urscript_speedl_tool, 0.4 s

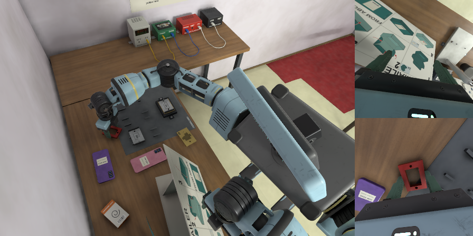R -291 967 643, 1 100 2, 32 -2 95, 55. L 133 717 170, 0 100 0, 59 0 -81, 110. Base. Camera 984, 2 80 60, 100 -2 0

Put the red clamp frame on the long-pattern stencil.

speedl(in_tool([-0.038, 0.077, -0.084, 0.00, -0.02, -0.78]), a=5) # right
rq_move(141) # right
speedl(in_tool([0.000, 0.000, 0.000, 0.00, 0.00, 0.00]), a=5) # left
rq_move(0) # left
set_base([0.000, 0.000, 0.000])
